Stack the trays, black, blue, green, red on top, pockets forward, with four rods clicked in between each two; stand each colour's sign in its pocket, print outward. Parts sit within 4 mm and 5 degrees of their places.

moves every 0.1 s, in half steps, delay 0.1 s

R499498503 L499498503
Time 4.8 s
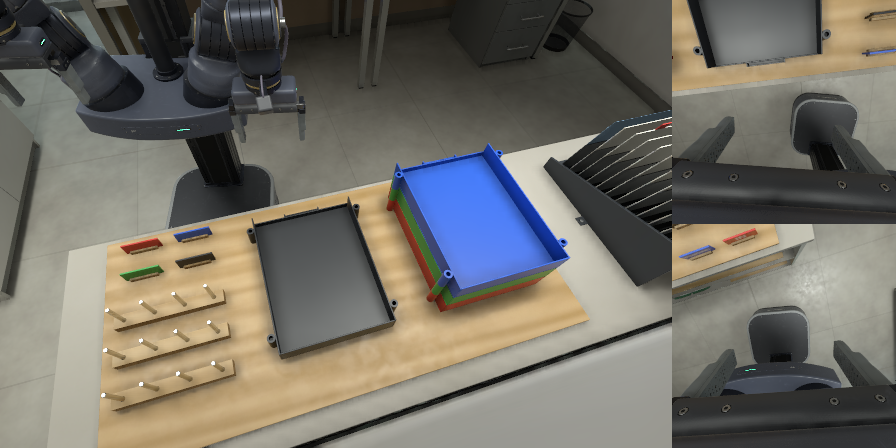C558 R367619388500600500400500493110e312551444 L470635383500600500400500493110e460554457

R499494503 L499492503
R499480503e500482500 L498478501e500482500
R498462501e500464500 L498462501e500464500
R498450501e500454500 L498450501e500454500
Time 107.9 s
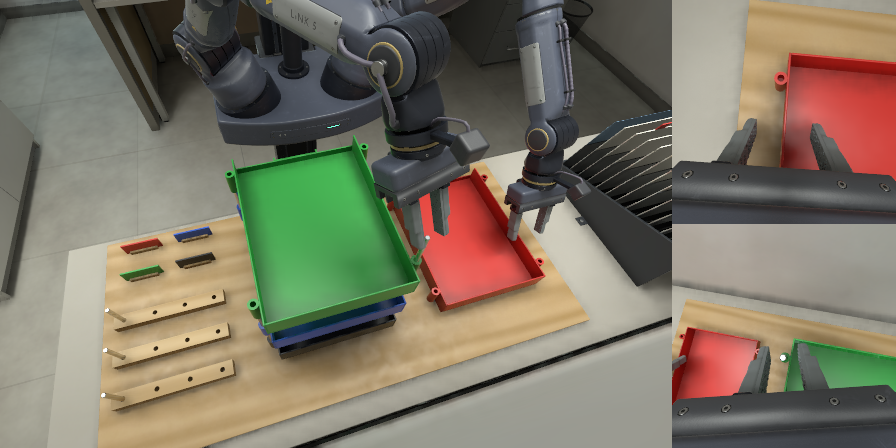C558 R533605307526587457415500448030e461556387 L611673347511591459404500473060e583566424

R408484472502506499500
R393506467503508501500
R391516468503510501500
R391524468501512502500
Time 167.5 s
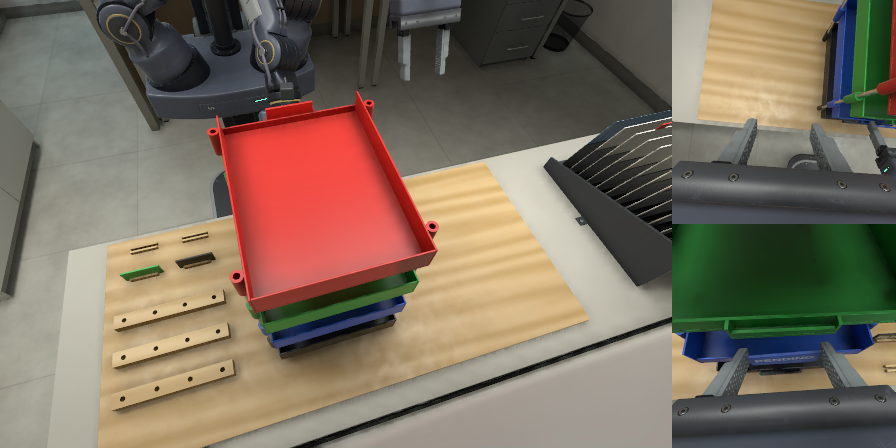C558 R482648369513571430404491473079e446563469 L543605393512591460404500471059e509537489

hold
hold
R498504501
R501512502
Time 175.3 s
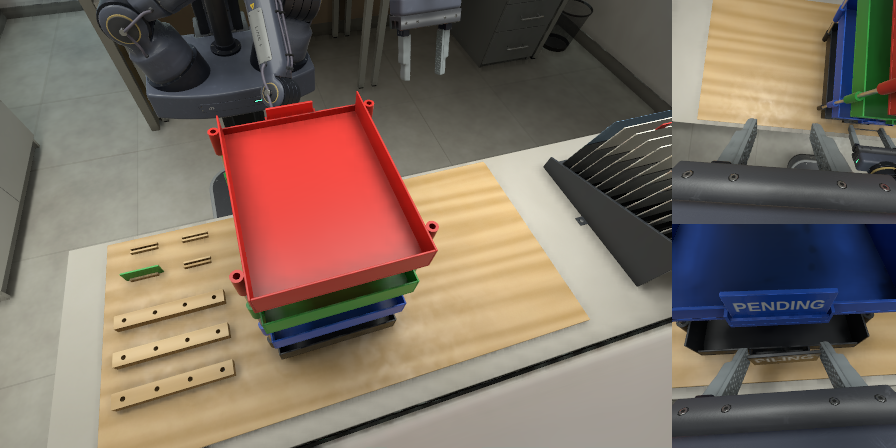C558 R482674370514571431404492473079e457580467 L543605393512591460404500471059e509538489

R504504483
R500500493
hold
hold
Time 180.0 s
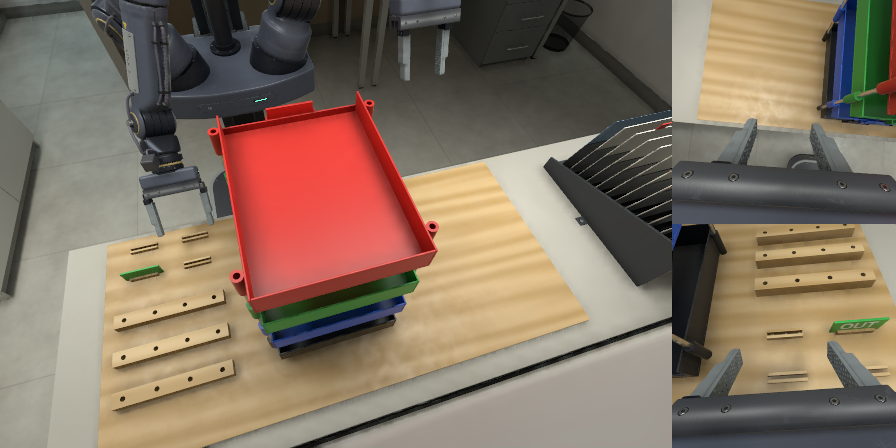C558 R419671347520571432404500472096e423559416 L543605393512591460404500471059e509537489

R412512442
R424520445
R444528451
R471534459
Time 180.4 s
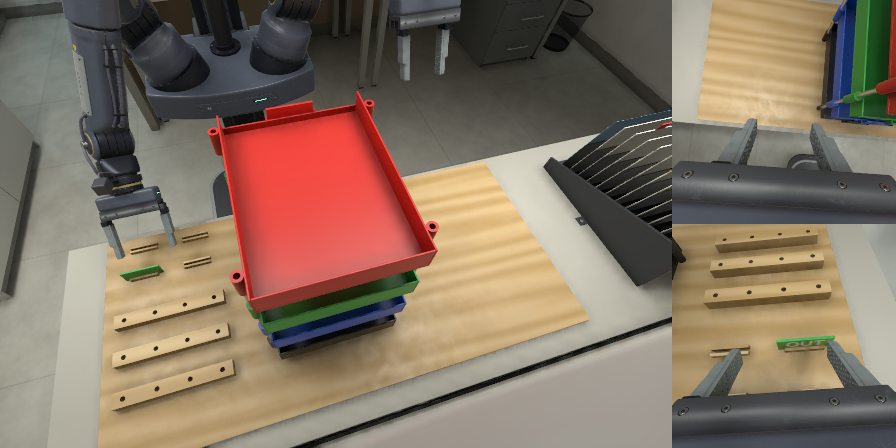C558 R399675333520571432404500472096e405564400 L543605393512591460404500471059e509537489

R490534470
R500526481
R502514492
R501504497499502498500
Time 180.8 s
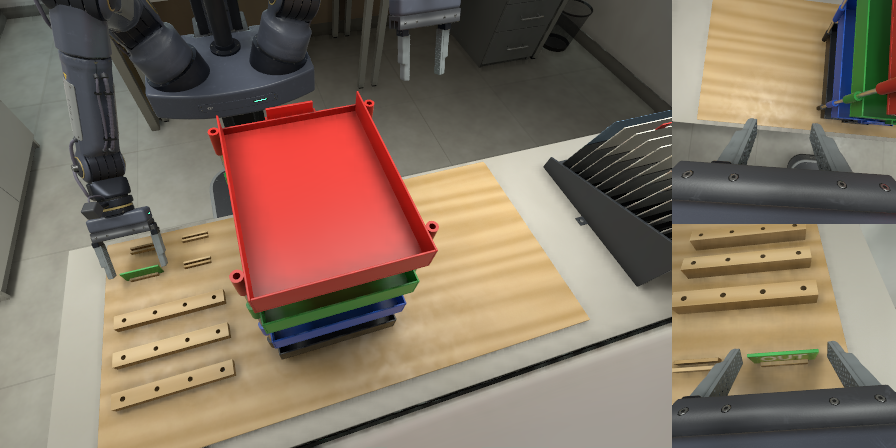C558 R397681327520571432404500472096e404570396 L543605393512591460404500471059e509537489

hold
R499498503500500500500
hold
R501498502500500500479
hold
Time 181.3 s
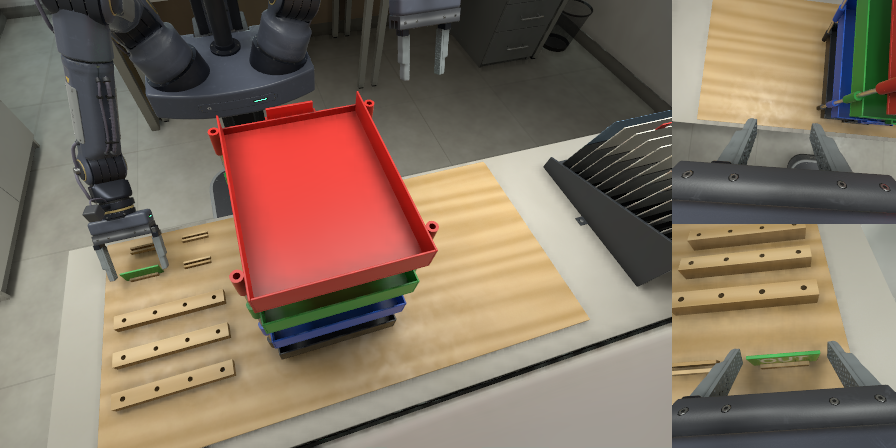C558 R397682327519571432404500473096e404570396 L543605393512591460404500471059e509537489

hold
R498500501
hold
hold
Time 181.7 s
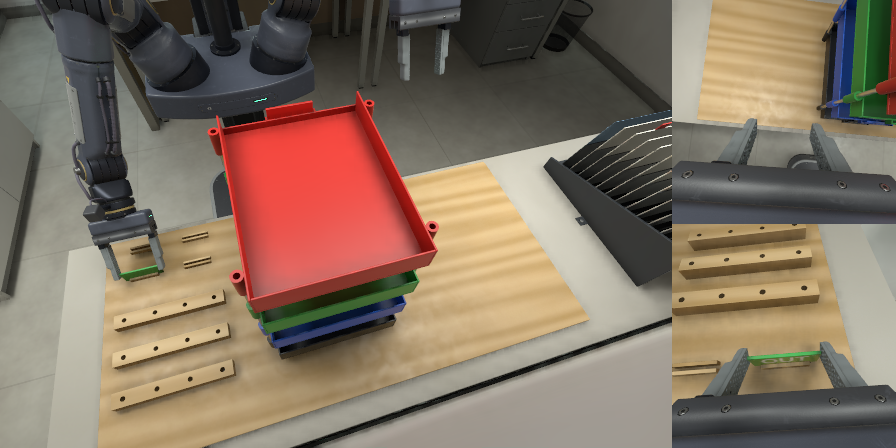C558 R397682327519571432404500473079e405570396 L543605393512591460404500471059e509537489

R498488501
R498470501
R501450509e492460529
R505434523
R521426539
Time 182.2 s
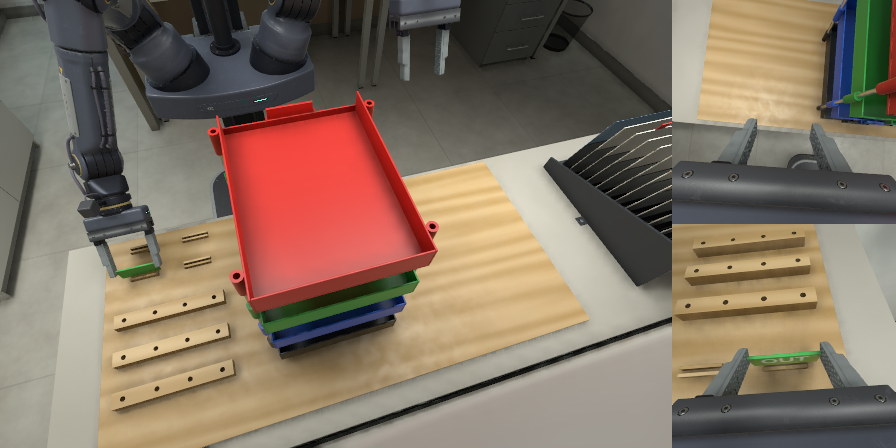C558 R397676327519571432404500473079e403565399 L543605393512591460404500471059e509537489

R542430554499500503500
R560436563
R570440564
R571446561499500503500
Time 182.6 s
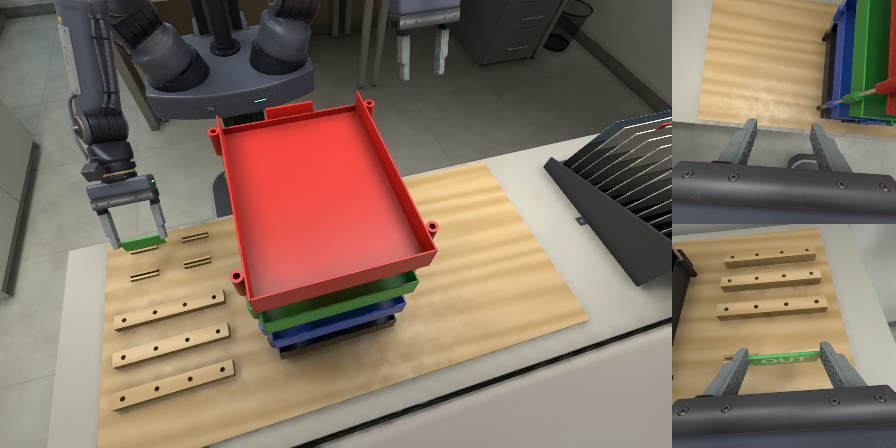C558 R407660339518571432404499473079e407549418 L543605393512591460404500471059e509538489

R577446560
R579448556499500503500
R580448553
R583450554499500503500
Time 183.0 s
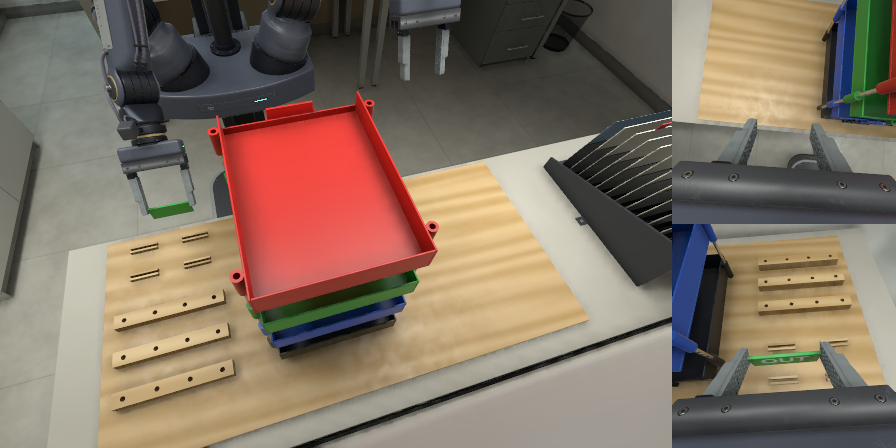C558 R421650350517571432404497473079e413544433 L543605393512591460404500471059e509538489

R584450553
R586452552498498504500
R586454549
R590452547
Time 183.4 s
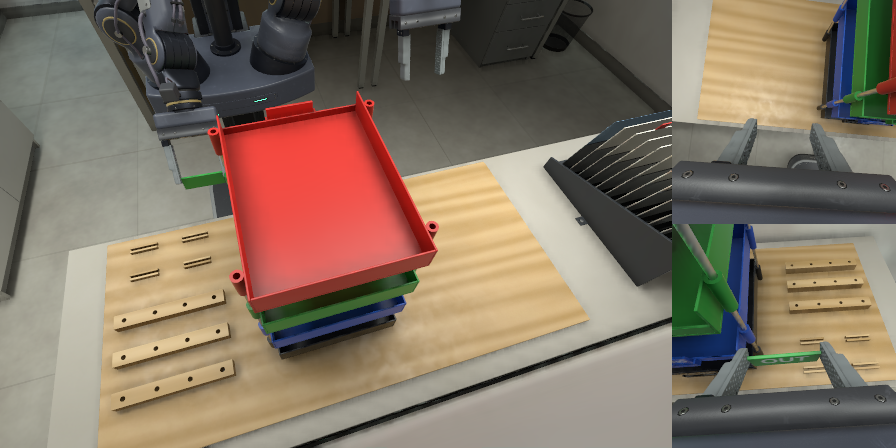C558 R439640361516571431404495473079e419541454 L543605393512591460404500471059e509538489

R590452544498500501500
R592456538498500504500e519512555
R594456534e518512538
R595458524
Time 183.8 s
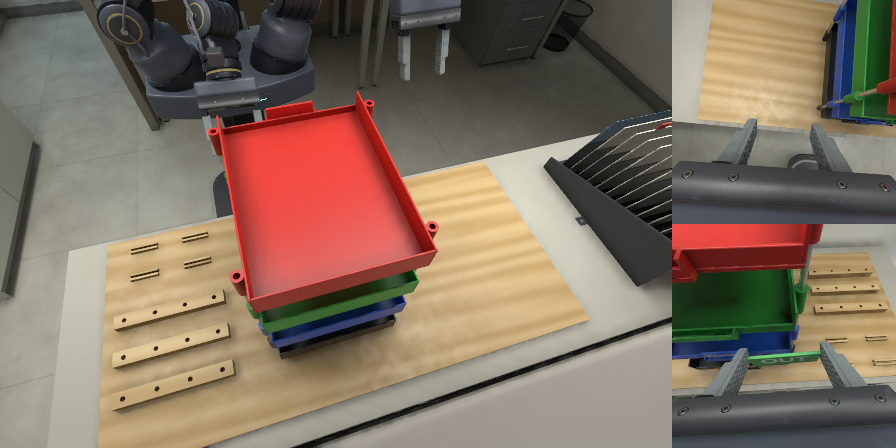C558 R458631370515570431404493472079e423543469 L543605393512591460404500471059e509538489

R591464515
R577472498500500500500
R556484480
R535494473498498501500
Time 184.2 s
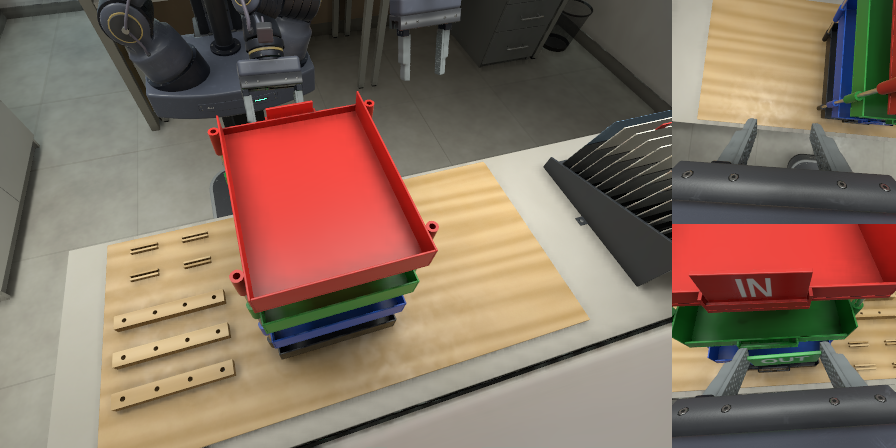C558 R477623374514571430404492473079e428547471 L543605393512591460404500471059e509537489

R517500475
R505502485
R501500494
hold
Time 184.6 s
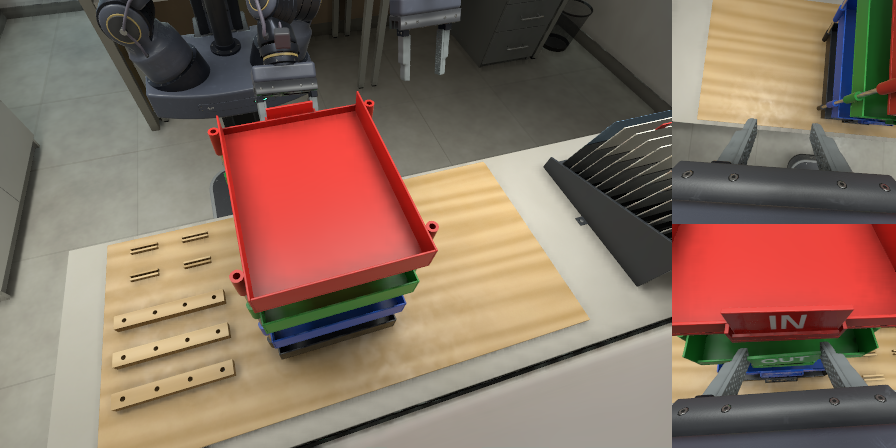C558 R483623368514570430404491472079e432549467 L543605393512591460404500471059e509537489

hold
R496498501
hold
hold
hold
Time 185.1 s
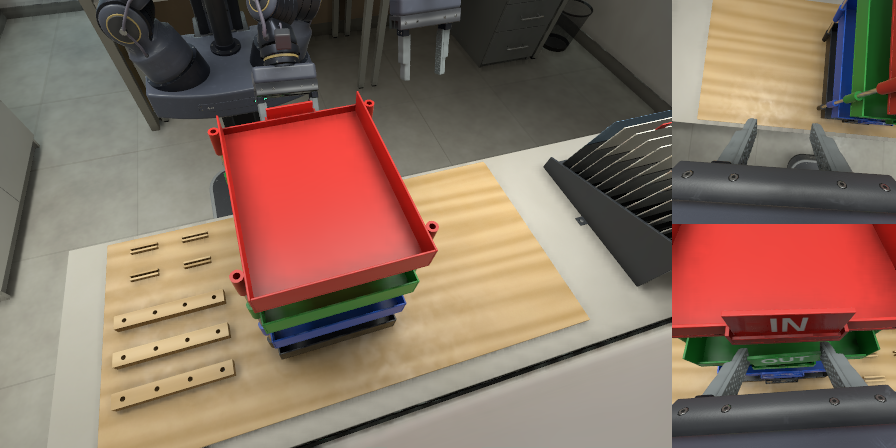C558 R483623368514570430404491472079e432549466 L543605393512591460404500471059e509537489

hold
R496504501502502499500
R494510499
R496514501
R498510501
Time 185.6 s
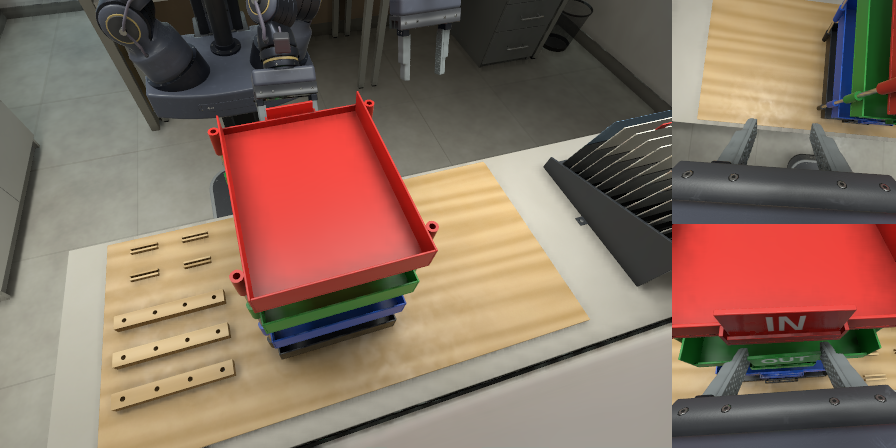C558 R482625368514571431404492473079e433549466 L543605393512591460404500471059e509537489

R502504503
R504502502
R501502502503500491500
R494504499505500482500
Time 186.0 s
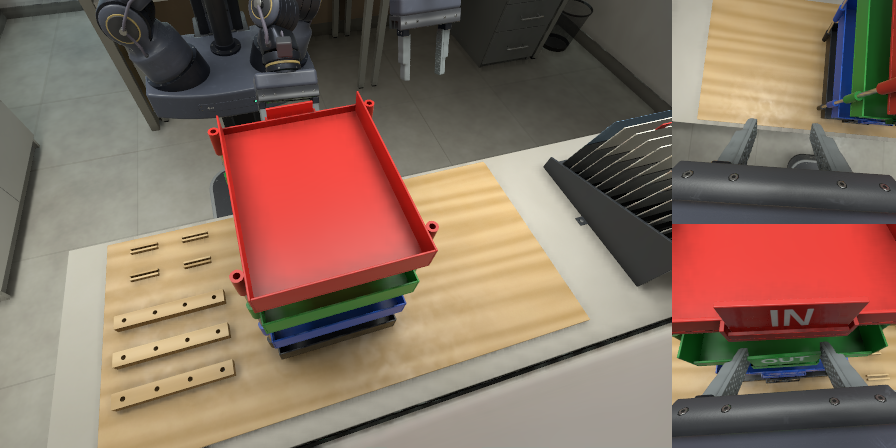C558 R483626368515571431404494473079e433550465 L543605393512591460404500471059e509537489

R495502496
R497502495
R499504498
R496508501
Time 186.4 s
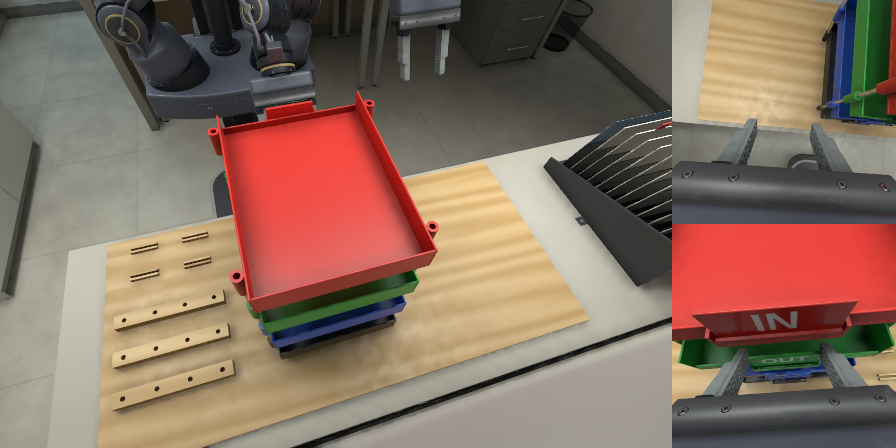C558 R483627367519571432404500473079e432548463 L543605393512591460404500471059e509537489

R496510501
R497510502
hold
hold
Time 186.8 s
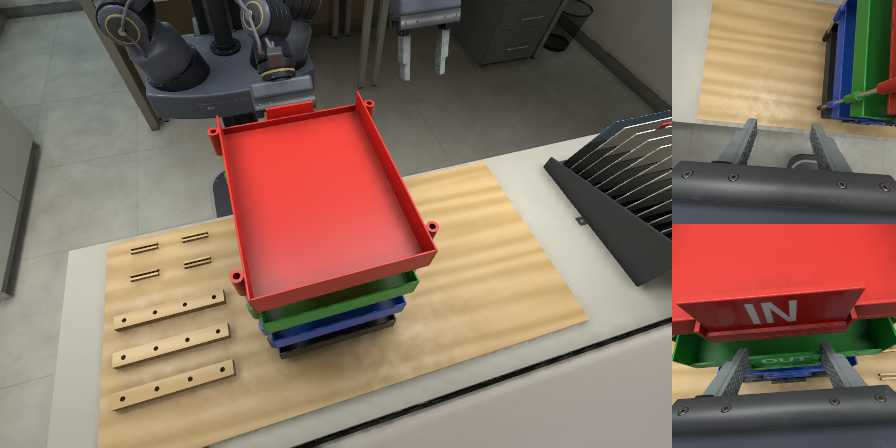C558 R483630367519571432404500473079e433549463 L543605393512591460404500471059e509537489

hold
R497498502500500500517
hold
hold
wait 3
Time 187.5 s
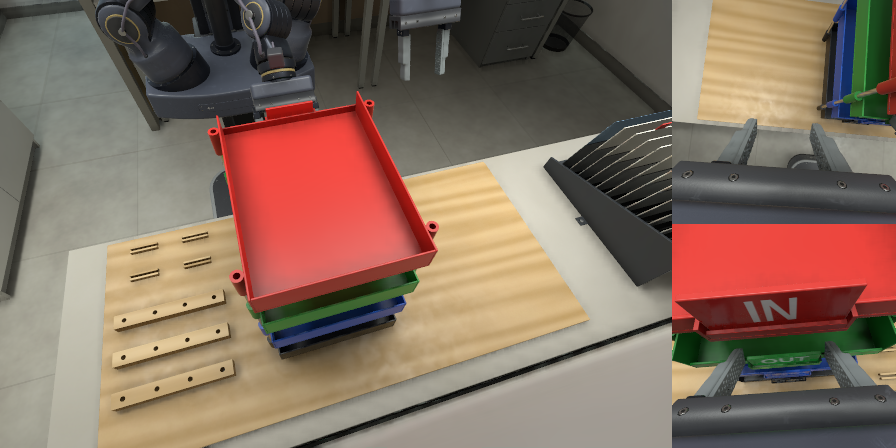C558 R483630367519571432404500473096e433549463 L543605393512591460404500471059e509537489

hold
Re493496490
Re488492482
R497498499e486490478
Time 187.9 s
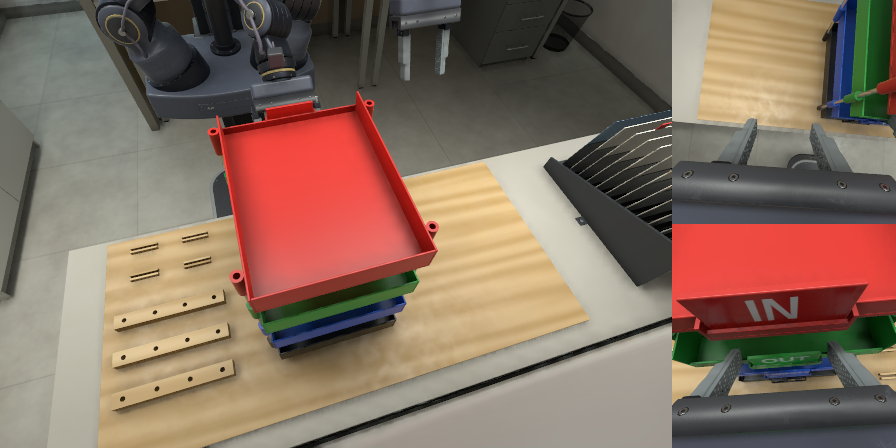C558 R483630367519571432404500473096e432549463 L543605393512591460404500471059e509537489

Re486490478
R495492515
R488482534
R483472554
